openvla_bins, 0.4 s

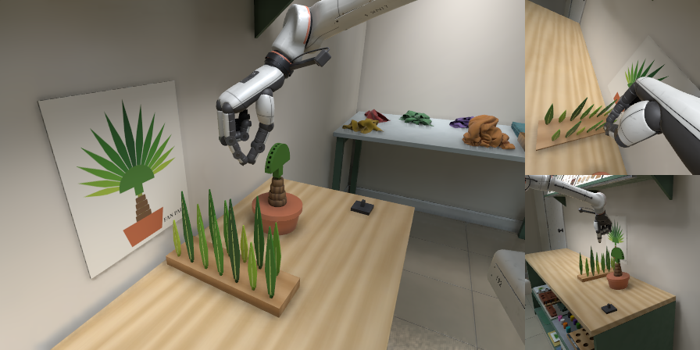R -35 -39 666, -1 93 36, -94 12 -33, 0, tips 22 56 174, 24 74 175, 9 62 100, -14 57 89, -30 56 80. Base. Camera 1315, -1 -91 -40

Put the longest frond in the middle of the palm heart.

120 140 109 123 99 119 9 127 117 132 126 140 132 128 128 135 128 128 134 127 127 133 128 128 128
